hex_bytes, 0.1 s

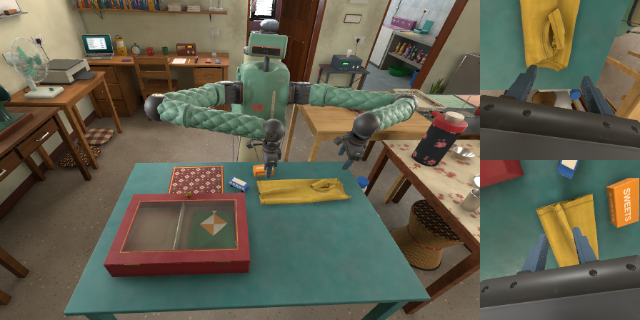R 139 658 734, 0 100 0, -5 0 100, 40. L 472 613 771, -3 98 21, 4 -20 98, 71. Base. Camera 813, 2 63 78, 100 -3 0

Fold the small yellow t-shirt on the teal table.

8017F0864800800800A3C8507A988C779812844676800800800
